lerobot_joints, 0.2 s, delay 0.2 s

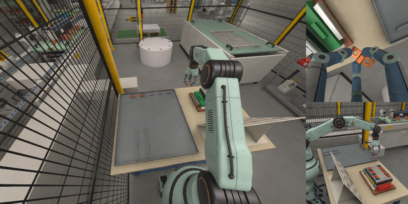R joints 14 52 52 -5 71 -41, 645 -183 162, 0 -10 -100, 88 48 -5, 23, tips 0 -19 146, 17 10 147, -18 9 147. Torso joints 319. Base. Camera 44 200 705, 63 -9 -77, -14 -99 0
{"j1.pos": 13.8, "j2.pos": 51.9, "j3.pos": 52.2, "j4.pos": -4.8, "j5.pos": 70.6, "j6.pos": -40.9, "grip.pos": 16, "thumb_x.pos": 0.0, "thumb_y.pos": -19.3, "thumb_z.pos": 146.4, "index_x.pos": 17.2, "index_y.pos": 9.8, "index_z.pos": 146.9, "middle_x.pos": -17.5, "middle_y.pos": 9.1, "middle_z.pos": 146.7, "t1.pos": 318.5, "forward.pos": 0.0, "left.pos": 0.0, "turn_left.pos": 0.0}

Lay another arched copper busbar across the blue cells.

{"j1.pos": 20.7, "j2.pos": 53.6, "j3.pos": 51.2, "j4.pos": -15.0, "j5.pos": 66.4, "j6.pos": -90.1, "grip.pos": 6, "thumb_x.pos": 0.0, "thumb_y.pos": -19.4, "thumb_z.pos": 146.5, "index_x.pos": 12.7, "index_y.pos": 8.8, "index_z.pos": 144.9, "middle_x.pos": -12.5, "middle_y.pos": 9.1, "middle_z.pos": 144.6, "t1.pos": 318.5, "forward.pos": 0.0, "left.pos": 0.0, "turn_left.pos": 0.0}
